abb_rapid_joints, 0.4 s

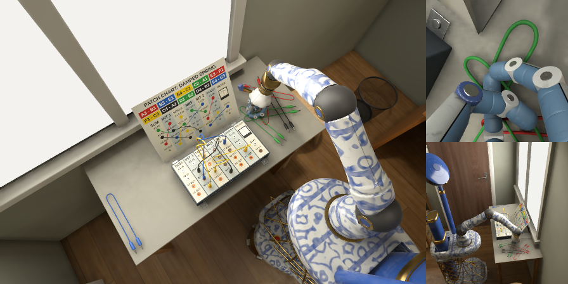R joints 0 53 -15 82 38 59 52, 591 -7 8, -3 34 -94, 7 -94 -34, 11, tips 0 28 102, 6 -3 140, -5 -3 140. Torso joints 460. Base. Camera 263 433 995, 30 -22 -93, -58 -82 1
MoveAbsJ [0.1,52.7,-15.3,81.8,37.8,58.5,51.9], vmax, fine, tool0;
g_MoveTo 11.3;
Set_thumb [0.0,28.3,102.2];
Set_index [5.9,-3.2,140.3];
Set_middle [-5.0,-3.1,140.1];
Set_torso [459.6];
Set_base [0.0,0.0,0.0];

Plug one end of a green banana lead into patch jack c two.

MoveAbsJ [0.1,52.8,-15.3,81.7,37.8,58.5,51.9], vmax, fine, tool0;
g_MoveTo 10.4;
Set_thumb [0.0,28.2,102.0];
Set_index [7.9,5.8,144.3];
Set_middle [-8.0,5.9,144.1];
Set_base [0.0,-0.1,0.0];
